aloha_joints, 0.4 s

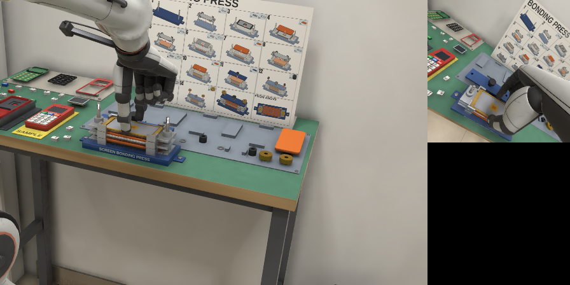R joints 8 -12 122 4 40 -29, 554 -8 71, 0 5 -100, 100 4 0, 30, tips 21 31 177, 22 102 178, 9 62 100, -14 57 92, -31 56 82. Torso joints 309. Base. Camera -388 -464 523, 87 25 -43, 32 -94 9
[0.132, -0.211, 2.122, 0.069, 0.705, -0.498, 0.22, 0.021, 0.031, 0.177, 0.022, 0.102, 0.178, 0.009, 0.062, 0.100, -0.014, 0.057, 0.092, -0.031, 0.056, 0.082, 0.309, 0.000, 0.000, 0.000]

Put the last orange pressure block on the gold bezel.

[0.132, -0.221, 2.083, 0.015, 0.754, -0.452, 0.21, 0.021, 0.032, 0.177, 0.021, 0.101, 0.178, 0.009, 0.062, 0.104, -0.014, 0.057, 0.094, -0.030, 0.055, 0.085, 0.309, 0.000, 0.000, 0.000]
